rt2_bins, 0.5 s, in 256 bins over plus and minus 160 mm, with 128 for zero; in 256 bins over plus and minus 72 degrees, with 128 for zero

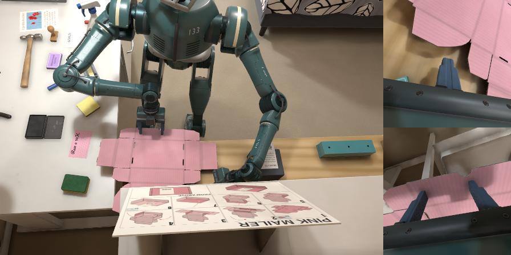R 378 -64 54, 34 3 -94, -10 100 0, 80. L 620 174 99, 22 -69 -69, -96 -29 -1, 0. Base. Camera 909 65 1223, -44 3 -90, -10 99 8

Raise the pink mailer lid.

0 128 128 128 128 128 128 70 134 90 111 114 124 122 255 128 128 128
